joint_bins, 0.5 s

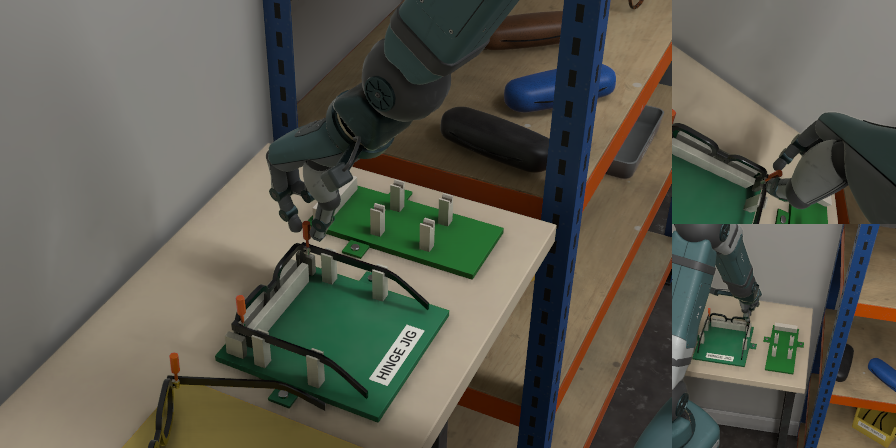R joints -8 31 118 -6 0, 587 91 77, 0 0 -100, 99 14 0, 3, tips 14 34 124, 18 60 126, 6 45 69. Torso joints 612. Camera -121 633 775, 61 -50 -62, -65 -76 -3

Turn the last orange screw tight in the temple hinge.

128 128 128 128 128 0 134 142 125 127 114 124 128 128 128 128
